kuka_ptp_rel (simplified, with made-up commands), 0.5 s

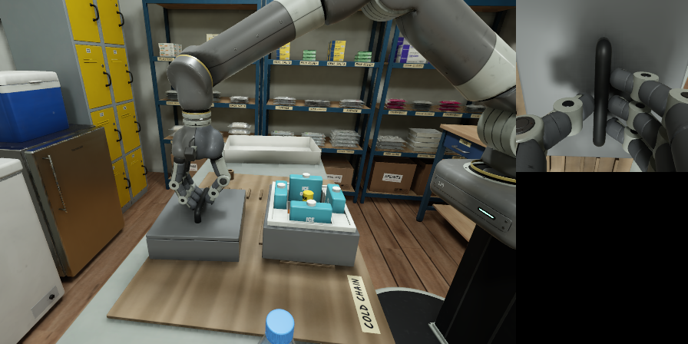R joints 7 47 2 72 -21 72 -22, 728 -71 112, 0 0 -100, 100 -6 0, 12, tips 0 -19 176, 30 16 178, 0 16 178, -30 15 179. Torso joints 616. Base. Camera 620 499 418, -4 -92 -39, -100 4 2

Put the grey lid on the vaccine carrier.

PTP_REL {A1 -0.22, A2 -2.72, A3 -0.33, A4 -1.67, A5 -1.49, A6 5.37, A7 -2.06}
GRIP(0.0)
SET_thumb({thumb_x 0.0, thumb_y 25.6, thumb_z -11.1})
SET_index({index_x 0.0, index_y -14.0, index_z -5.1})
SET_middle({middle_x 0.0, middle_y -14.1, middle_z -5.1})
SET_ring({ring_x 0.0, ring_y -11.4, ring_z -5.3})
